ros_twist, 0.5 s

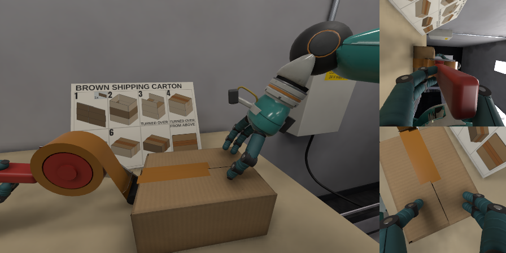R 484 -93 124, 15 43 -89, 97 -21 6, 76, tips 0 -47 145, 12 46 146, -12 46 146. L 412 324 136, 37 -93 8, -2 8 100, 17, tips 0 17 145, 12 -16 146, -12 -18 145. Base. Head 0 20. Camera 201 1 300, 94 0 -34, 0 -100 0

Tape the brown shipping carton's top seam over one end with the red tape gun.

right_twist: {linear: {x: 0.000, y: 0.000, z: 0.000}, angular: {x: 0.00, y: 0.00, z: 0.00}}
right_gripper: {position: 0.082}
right_thumb: {thumb_x: 0.000, thumb_y: 0.000, thumb_z: 0.000}
right_index: {index_x: 0.000, index_y: 0.000, index_z: 0.000}
right_middle: {middle_x: 0.000, middle_y: 0.000, middle_z: 0.000}
left_twist: {linear: {x: 0.000, y: 0.002, z: -0.040}, angular: {x: 0.00, y: 0.00, z: 0.00}}
left_gripper: {position: 0.002}
left_thumb: {thumb_x: 0.000, thumb_y: 0.000, thumb_z: 0.000}
left_index: {index_x: 0.000, index_y: 0.000, index_z: 0.000}
left_middle: {middle_x: 0.000, middle_y: 0.000, middle_z: 0.000}
cmd_vel: {linear: {x: 0.000, y: 0.000}, angular: {z: 0.000}}
head: {pan: 0.00, tilt: 0.00}
